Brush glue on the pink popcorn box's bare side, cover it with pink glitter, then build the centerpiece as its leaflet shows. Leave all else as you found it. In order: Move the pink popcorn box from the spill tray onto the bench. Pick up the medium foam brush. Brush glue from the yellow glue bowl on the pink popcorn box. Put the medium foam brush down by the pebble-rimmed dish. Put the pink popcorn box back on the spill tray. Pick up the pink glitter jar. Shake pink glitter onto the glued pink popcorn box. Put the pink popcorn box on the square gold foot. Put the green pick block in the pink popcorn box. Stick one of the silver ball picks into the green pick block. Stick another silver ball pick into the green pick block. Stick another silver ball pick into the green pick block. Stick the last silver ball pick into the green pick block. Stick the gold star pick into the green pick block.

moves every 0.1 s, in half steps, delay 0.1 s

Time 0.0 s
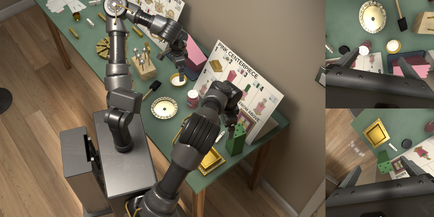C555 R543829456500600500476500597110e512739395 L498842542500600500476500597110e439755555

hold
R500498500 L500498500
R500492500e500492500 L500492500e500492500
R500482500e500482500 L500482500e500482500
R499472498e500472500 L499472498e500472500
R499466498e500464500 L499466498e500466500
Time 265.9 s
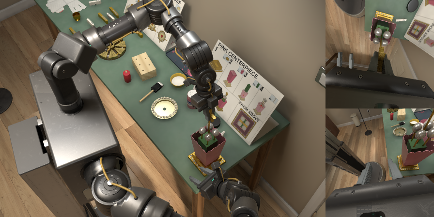C555 R511827404445556562575500566045e537748310 L527806450514597480582500557011e484723513

L500566500
L500558500
L498534501
L498512501
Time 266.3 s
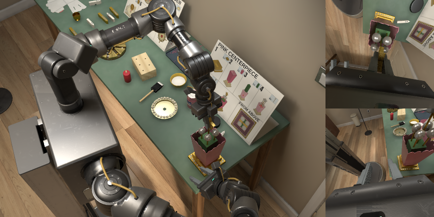C555 R512827404445557562575500566045e537748310 L527817450514597480582500557011e486730512

hold
hold
hold
L500500500500500500523
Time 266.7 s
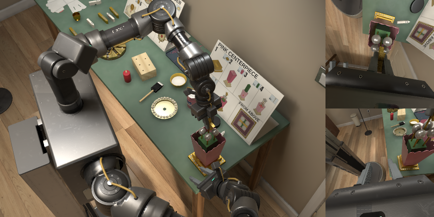C555 R511827404445556562575500566045e537748310 L527817450514597480582500557011e486731513

hold
hold
hold
hold
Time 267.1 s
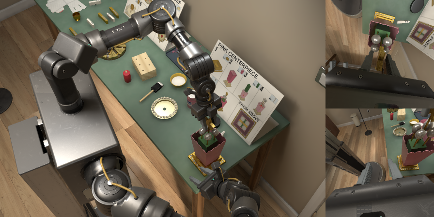C555 R512827404445556562575500566045e537748310 L527817450514597480582500557034e486731512

hold
L500470500
L500436503
L492408513e481430514
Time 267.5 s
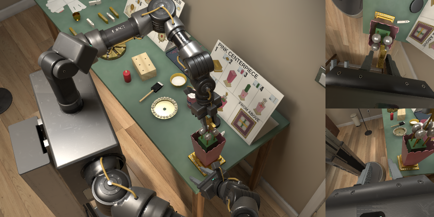C555 R512827404445556562575500566045e537748310 L527812450514597480582500557034e485727513

L483400528
L468414557
L455434584
L449448598
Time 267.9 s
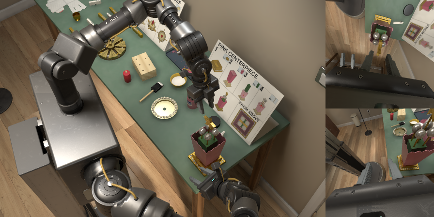C555 R511827404445556562575500566045e537748310 L521794460514597480582499557034e476715523

L451450594e427466575
L459462576e438472557
L470472553
L485484526
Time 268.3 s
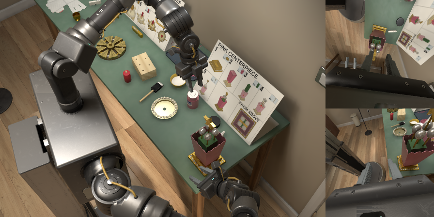C555 R511826404445557562575500566045e537748310 L513786476515597480582500557034e463710536

L496494508
hold
hold
hold
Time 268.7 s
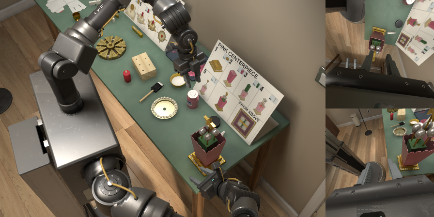C555 R512827404445556562575500566045e537748310 L512785477514597480582500557034e462709537

L497500500
hold
hold
hold
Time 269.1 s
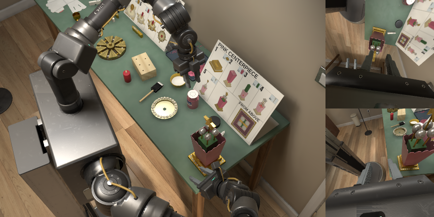C555 R511827404445557562575500566045e537748310 L512785477514597480582500557034e462709537

hold
hold
hold
hold
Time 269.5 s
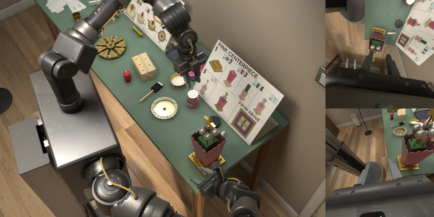C555 R512827404445556562575500566045e537748310 L512785477514597480582500557034e462709537

L500500500
hold
hold
hold
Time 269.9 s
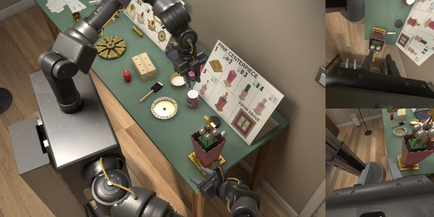C555 R512827404445556562575500566045e537748310 L512785477514597480582500557034e462710537

done
